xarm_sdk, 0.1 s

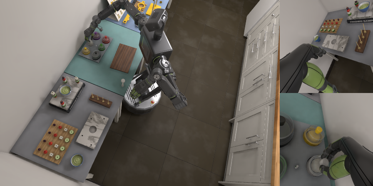R 495 -423 75, 0 2 -100, 94 33 1, 13, tips 15 31 124, 24 60 125, 6 60 124, -10 43 55, -22 41 50. L 292 367 387, 0 -1 -100, -98 -19 0, 96, tips 15 12 123, 21 -106 124, 4 -106 125, -13 -107 122, -28 -104 102. Base. Camera 605 849 1593, -24 -35 -91, -94 32 12
right.set_servo_cartesian([494.7, -423.1, 75.1, 179.5, -0.8, 109.5])
right.set_gripper_position(117)
right.move_thumb(15.0, 31.5, 124.1)
right.move_index(23.9, 59.9, 124.8)
right.move_middle(5.6, 59.6, 124.4)
right.move_ring(-10.1, 42.6, 55.5)
right.move_little(-21.9, 41.4, 50.5)
left.set_servo_cartesian([291.9, 367.3, 386.6, 179.8, -0.5, -78.8])
left.set_gripper_position(850)
left.move_thumb(15.0, 12.0, 123.1)
left.move_index(21.1, -105.7, 124.2)
left.move_middle(4.0, -106.2, 125.3)
left.move_ring(-12.6, -106.9, 121.5)
left.move_little(-28.2, -104.4, 102.2)
base.move(0.0, 0.0, 0.0)

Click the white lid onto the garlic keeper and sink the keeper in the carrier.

right.set_servo_cartesian([494.7, -422.5, 76.1, 179.5, -0.8, 110.0])
right.set_gripper_position(0)
right.move_thumb(15.0, 30.4, 123.6)
right.move_index(23.9, 60.4, 124.8)
right.move_middle(5.6, 60.2, 124.4)
right.move_ring(-10.5, 42.1, 55.7)
right.move_little(-21.5, 41.5, 50.4)
left.set_servo_cartesian([292.0, 367.1, 386.7, 179.9, -0.5, -78.8])
base.move(0.0, 0.1, 0.0)
